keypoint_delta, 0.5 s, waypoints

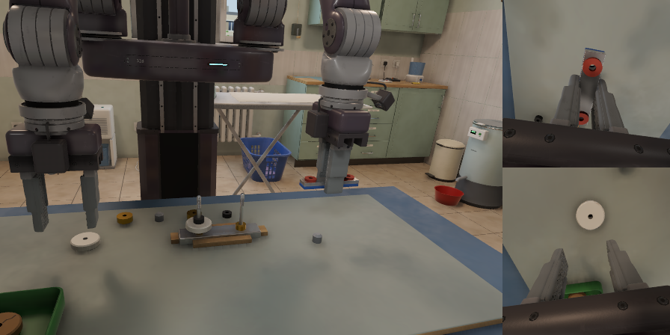R -231 234 411, 0 100 -2, 97 1 26, 51. L 139 206 519, 0 100 0, 27 0 -96, 19. Base. Camera 308, 2 34 94, 100 -6 0

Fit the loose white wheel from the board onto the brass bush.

R502520541500500506500500506 L501500500494500519505499483 B500500500
